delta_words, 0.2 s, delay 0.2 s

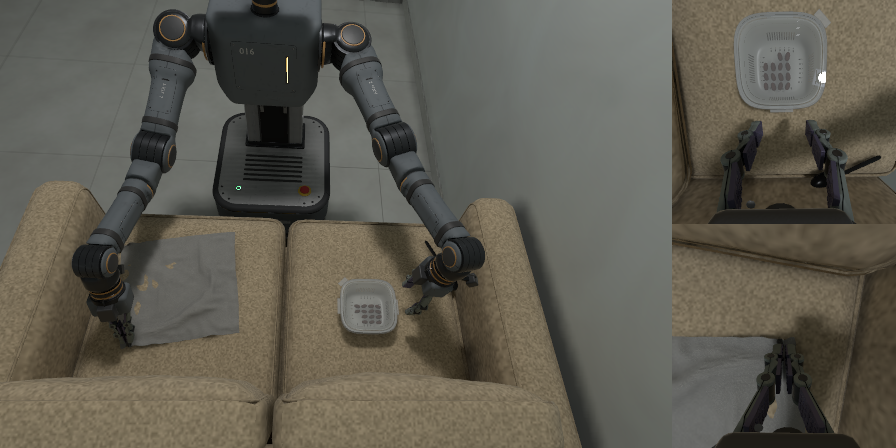R -395 1005 289, 5 93 -37, -99 -1 -17, 3. L 267 934 379, -22 98 0, -2 0 100, 58. Camera 1033, 8 85 52, 100 -9 0

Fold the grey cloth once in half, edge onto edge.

R right 45 up 57 away 3 tipaway 10 tipleft 1 close 3 L right 0 open 1
